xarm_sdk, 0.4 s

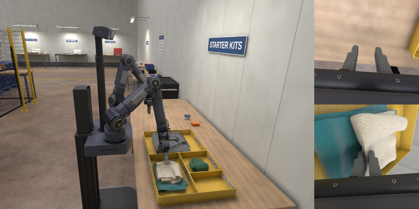R 377 -354 884, 0 -71 -70, -1 -70 71, 8. L 343 289 992, 0 0 -100, 1 -100 0, 32. Base. Camera 134 -1375 1594, 16 94 -30, 99 -16 2
right.set_servo_cartesian([376.5, -353.7, 884.1, 134.6, -0.2, -0.4])
right.set_gripper_position(62)
left.set_servo_cartesian([342.6, 288.7, 992.1, -180.0, 0.0, 0.6])
left.set_gripper_position(249)
base.move(0.0, 0.0, 0.0)

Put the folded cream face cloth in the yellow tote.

right.set_servo_cartesian([376.0, -353.4, 883.8, 134.9, -0.2, -0.4])
right.set_gripper_position(178)
left.set_servo_cartesian([342.6, 288.5, 992.2, -180.0, 0.1, 0.6])
